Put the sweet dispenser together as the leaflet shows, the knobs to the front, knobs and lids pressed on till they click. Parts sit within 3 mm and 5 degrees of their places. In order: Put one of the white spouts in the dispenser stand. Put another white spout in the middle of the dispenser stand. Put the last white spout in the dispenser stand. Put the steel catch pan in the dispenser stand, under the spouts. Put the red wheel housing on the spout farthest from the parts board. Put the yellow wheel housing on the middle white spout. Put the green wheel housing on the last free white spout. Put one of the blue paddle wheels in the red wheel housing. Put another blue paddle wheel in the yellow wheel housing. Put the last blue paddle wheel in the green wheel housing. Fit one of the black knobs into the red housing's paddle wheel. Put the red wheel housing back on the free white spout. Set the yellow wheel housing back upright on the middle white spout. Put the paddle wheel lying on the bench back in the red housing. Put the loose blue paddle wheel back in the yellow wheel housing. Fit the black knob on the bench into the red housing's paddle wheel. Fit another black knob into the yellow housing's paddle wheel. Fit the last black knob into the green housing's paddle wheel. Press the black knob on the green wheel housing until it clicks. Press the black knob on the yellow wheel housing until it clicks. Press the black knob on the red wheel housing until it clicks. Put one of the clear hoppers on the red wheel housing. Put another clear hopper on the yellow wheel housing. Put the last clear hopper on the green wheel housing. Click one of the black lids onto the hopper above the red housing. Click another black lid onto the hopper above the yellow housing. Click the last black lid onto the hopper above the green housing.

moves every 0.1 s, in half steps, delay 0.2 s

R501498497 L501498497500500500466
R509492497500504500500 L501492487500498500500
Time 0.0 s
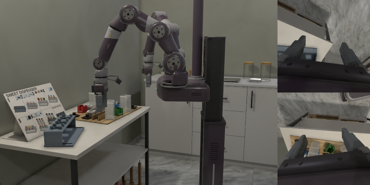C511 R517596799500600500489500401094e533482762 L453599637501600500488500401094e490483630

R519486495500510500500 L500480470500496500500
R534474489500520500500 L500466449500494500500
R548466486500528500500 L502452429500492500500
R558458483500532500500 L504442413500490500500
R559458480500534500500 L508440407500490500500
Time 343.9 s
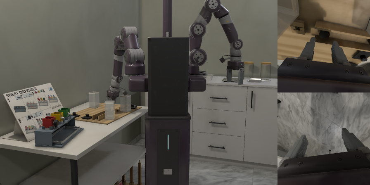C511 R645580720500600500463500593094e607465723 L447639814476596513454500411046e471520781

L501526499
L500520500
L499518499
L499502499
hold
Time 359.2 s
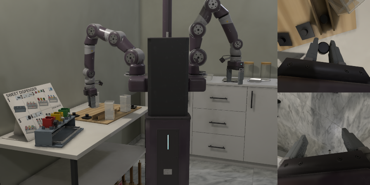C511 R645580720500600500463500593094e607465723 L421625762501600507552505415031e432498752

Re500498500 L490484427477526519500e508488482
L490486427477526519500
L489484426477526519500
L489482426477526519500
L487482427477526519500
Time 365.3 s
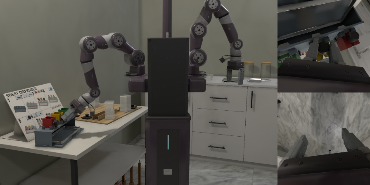C511 R645580720500600500463500593094e607465723 L393626684428565476484450415033e430519696

hold
L510494505
L524484508
L531472512
L531460515
L527458535503502497497
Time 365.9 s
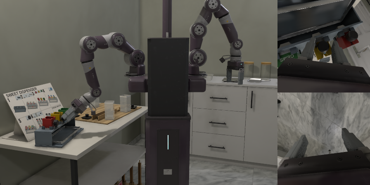C511 R645580720500600500463500593094e607465723 L396624685427564476484450415046e431517696

L527458565507504493500
L528468589513506488500
L530480603516508482500
L530490609519508477500
L534496610521510472500
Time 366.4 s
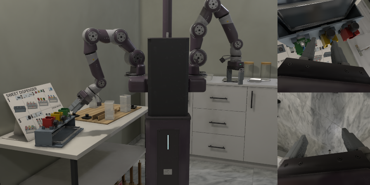C511 R645580720500600500463500593094e607465723 L403614700431570482478457412043e433504709

L536502606521510470500
L534506602518508467500
L536508600515506464500
L537512599513506464500
L536514598510506464500
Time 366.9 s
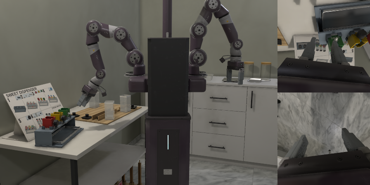C511 R645580720500600500463500593094e607465723 L412614726451587499464479409043e436494729

L536516598506504462500
L537520599503504462500
L537526602500504462500
L537532599496502463500
L537540596493502466500
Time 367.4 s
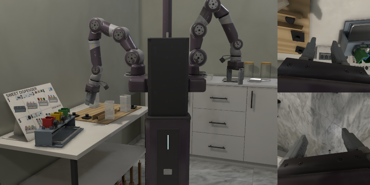C511 R645580720500600500463500593094e607465723 L422619751482598504457496410043e438493749

L532550588493502471500
L525558580490502477500
L519560559492502483500
L512554533496502490500
L505538514
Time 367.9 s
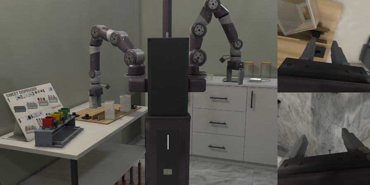C511 R645580720500600500463500593094e607465723 L430632773508600496455499411043e437508768

L504518504
hold
hold
hold
hold
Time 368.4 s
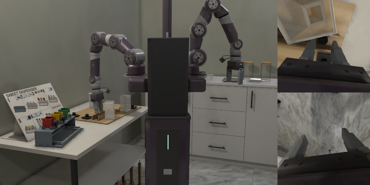C511 R645580720500600500463500593094e607465723 L431638776510599495455500411043e436513771

hold
L499498499
hold
L499500499
L500500500
hold
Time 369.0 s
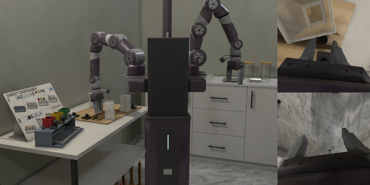C511 R645580720500600500463500593094e607465723 L431639776510599495455500411043e436513770

L500500500
L497510503
L496522504
L498532504
L500536503
L500532500
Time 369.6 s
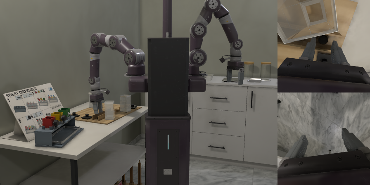C511 R645580720500600500463500593094e607465723 L430642776511599495455500411043e435517771

L500524500
L500516500
L500510500
L500504500
hold
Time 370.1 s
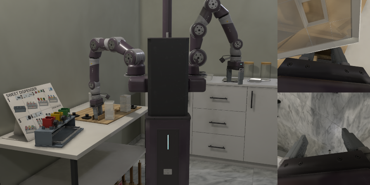C511 R645580720500600500463500593094e607465723 L430649777511599495455500411043e434523772

hold
L501500499500500500479
hold
hold
hold
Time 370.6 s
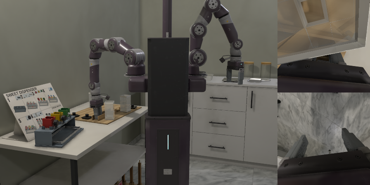C511 R645580720500600500463500593094e607465723 L430650777511599495455500411031e433523772

L500498500
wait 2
L500482500
L499462501
L489440502
L474426505
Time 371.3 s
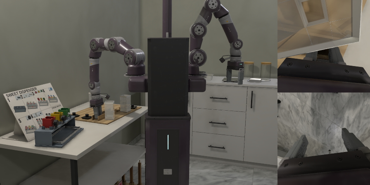C511 R645580720500600500463500593094e607465723 L430646777510599495455500411031e434520772

L456422508
L439432510
L427462513
L429496514
L452520510
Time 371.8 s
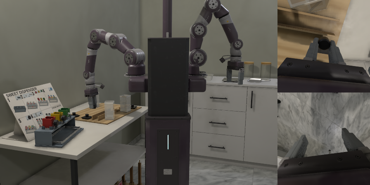C511 R645580720500600500463500593094e607465723 L417630779511599495455500411031e434509767

L480530505
L496520501
hold
hold
hold
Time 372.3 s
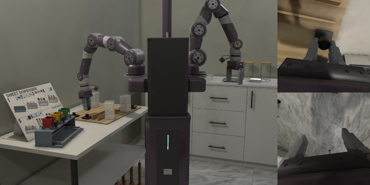C511 R645580720500600500463500593094e607465723 L411634781511599495455500411031e431515767

B501500500
B508497500
B521491500
L504500504 B536485500
B546482500
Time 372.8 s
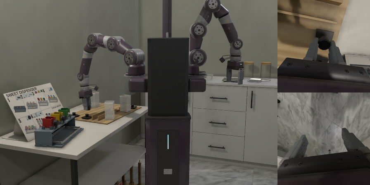C511 R646580723501600500463500593094e609465726 L412634783511599496455501411031e433515770

B553479499
B552480499
B546482500
B534487500
B519492500
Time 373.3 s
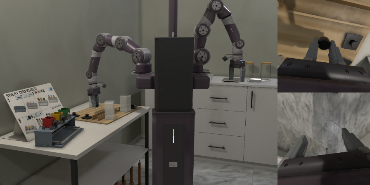C511 R658580750500600499463501593094e619465751 L424635811510599494454500411031e443515796

hold
hold
hold
hold
hold
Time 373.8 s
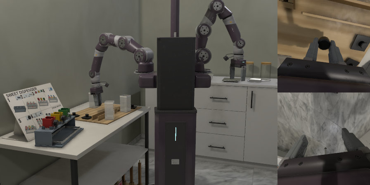C511 R659580753500600500463500593094e622465756 L425634814511599495455501411031e445515800

hold
hold
hold
L500514497
L500530497
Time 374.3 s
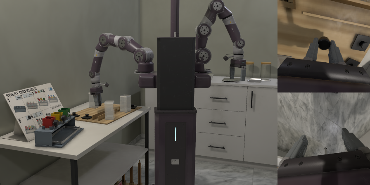C511 R660580754500600500463500593094e622465756 L425635814511599495454500411031e445515800

L501540499
L501542499
L501540499
L501534499
L501526499
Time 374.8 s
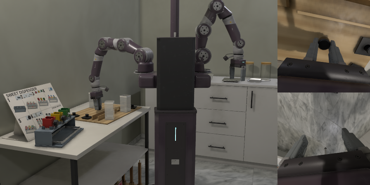C511 R659580754500600500463500593094e622465756 L425645814511599495454500411031e443524801

L500516500
L501512499
L501508499
L500504500
hold
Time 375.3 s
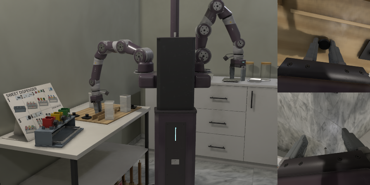C511 R660580754500600500463500593094e622465756 L425650814511599495454500411031e443528802

hold
hold
L501500499500500500510
L500494497500500500509
L500480497
L501462499
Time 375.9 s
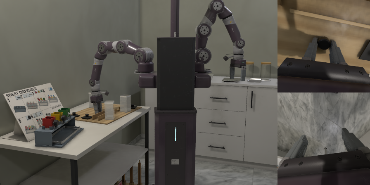C511 R660580754500600500463500593094e622465756 L425650814511599495455500411040e443528802

L503452500501500501500
L501450501504498504500
L499462501508494512500
L497476503515490519508
L497484506519488526500
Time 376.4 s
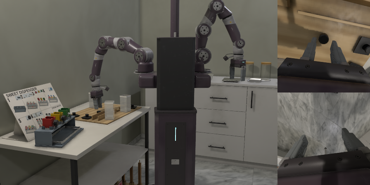C511 R660580754500600500463500593094e622465756 L425639814506600498456501410040e445518800

L496486504517488530500
Re500498500 L497490500514488530500e553498475
Re500498500 L500494497513488529500e575514463
L504498496512486530500
Re500498500 L504502496510486531500e562524481
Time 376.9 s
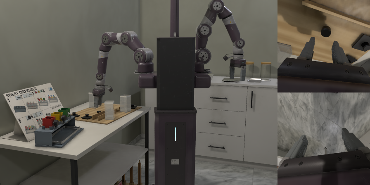C511 R659580754501600500463501593094e621465756 L424636815480597512465505406048e455515795

L501508499509488533500
L497508500507488534500
L496508498506490536500
L497508497503490535500
L499510499503492530500
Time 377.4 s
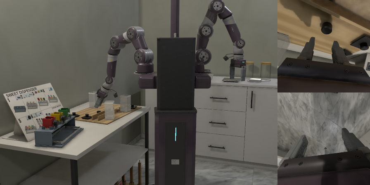C511 R660580754500600500463500593094e622465756 L423638815450585516475503403048e466521794

L499510499502494523500
L500508497499498514500
hold
hold
L499514501
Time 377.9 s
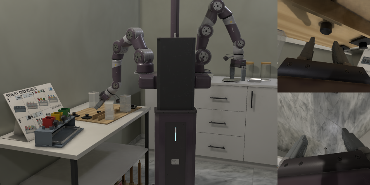C511 R660580754500600500463500593094e622465756 L422639814435575514479500402048e469528798

L496530501
L497534500
L500530500
L500522500
L501514499
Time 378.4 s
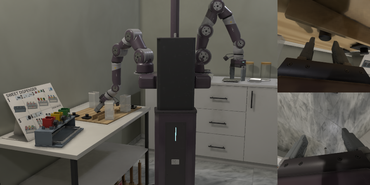C511 R660580754500600500463500593094e622465756 L421646814435575514479500402048e467534799

L501506499
hold
hold
L501498499500498500474
hold
hold
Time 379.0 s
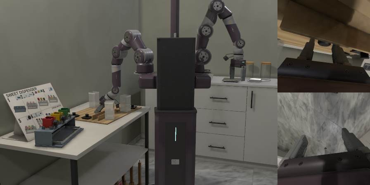C511 R660580754500600500463500593094e622465756 L422648814435575514479500402048e467536799

L500500500
hold
hold
L496484498
L488466492
L472446479506494500500
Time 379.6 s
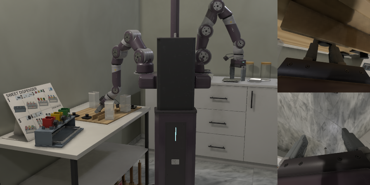C511 R660580754500600500463500593094e622465756 L421647814435575513479500402031e467535799

L460434463513488502500
L457430450520480506500
L461434443525476507500
L470442441527474505500
L475450441527474505500
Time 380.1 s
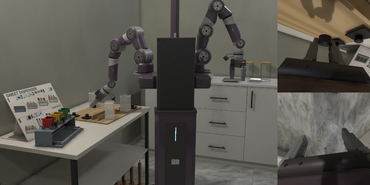C511 R660580754500600500463500593094e622465756 L412631805432571515491513401031e465522787

Re499500499 L478454444527472508500e493472460
L479458445527472508500
L481460447527474505500
L483464447527474505500
L488466446527474505500
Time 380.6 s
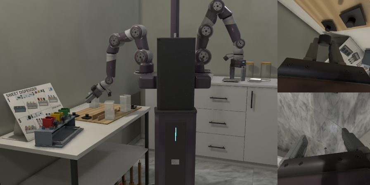C511 R660580754500600500463500593094e622465756 L407619790425564515513537408031e465514776

L488468446527472508500e500486470
Re506498500 L489470447527472508500e490486471
L489472450525474507500
L489474450527474505500
L491474449528474507500
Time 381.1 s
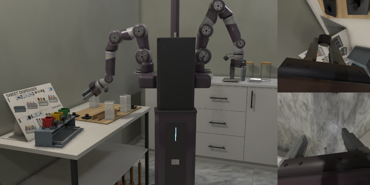C511 R660580754500600500463500593094e622465756 L404611776419557511531559426031e464510767

L493476449527474505500
L492476447525474507500
L492478447525474507500
L493480449527474505500
L495480447527474505500
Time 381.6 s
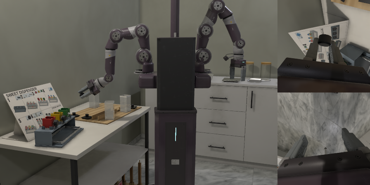C511 R660580754500600500463500593094e622465756 L401605762414550505542577452031e465508759

L495482447527474505500
L495484447527474508500
L495484445527472508500
L496486443527474505500
L496486443527474505500
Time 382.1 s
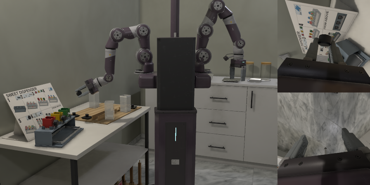C511 R660580753500600500463500593094e622465756 L400601748411546496545588483031e466507753

L498490445527474505500
L498492442527474505500
L499496441527474505500
L499500438527474505500
L501504436527474505500
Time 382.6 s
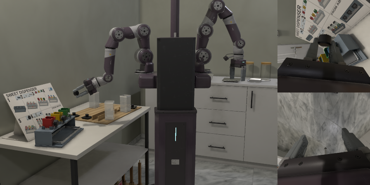C511 R660580753500600500463500593094e622465756 L399598732411544487541589517031e467506746

L501510436525474507500
L504518436525472507500
L504528436527472505500
L505544444525474504500
L507558452525474504500
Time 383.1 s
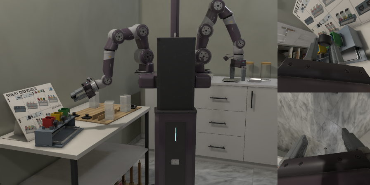C511 R660580753500600500463500593094e622465756 L399603715413544476529583547031e466511737

L508574465527474505500
L511584479524478505500
L510576493515484502500
L508554503507490502500
L505528506503496500500
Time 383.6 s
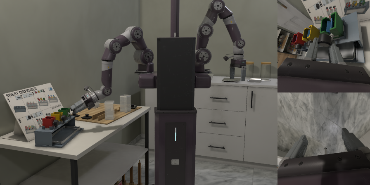C511 R660580753500600500463500593094e622465756 L401622706417546469514572568031e461527731

L504510504
hold
hold
hold
hold
L500498503
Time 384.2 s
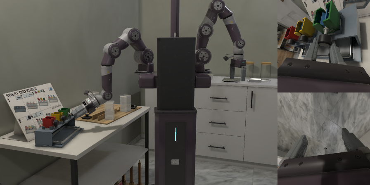C511 R660580753500600500463500593094e622465756 L402625707418547468513571570031e460530731

L501498504
hold
L500498503
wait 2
L499502499500498500500
L496504498500496500500
L492502500
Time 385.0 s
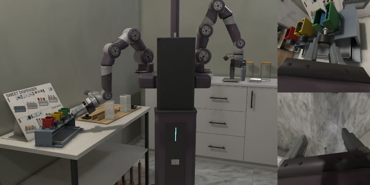C511 R660580753500600500463500593094e622465756 L401625707418547468513571570031e459530732

L491500503
hold
hold
L501498501
hold
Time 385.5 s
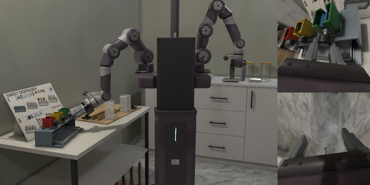C511 R660580753500600500463500593094e622465756 L400626706418547467512571570031e458531732

hold
L499498501
hold
L497500503
L494500503
L494498503
L494496503
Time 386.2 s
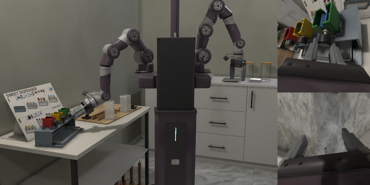C511 R660580753500600500463500593094e622465756 L399627706418547466512571570031e458531732

L494498503499498499500
hold
L499498501500500500500
hold
hold
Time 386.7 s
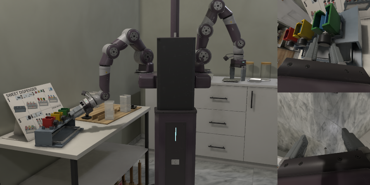C511 R660580753500600500463500593094e622465756 L398626707419547466512571570031e458531733

hold
L497498503
L494498503
L493498504
L493498504
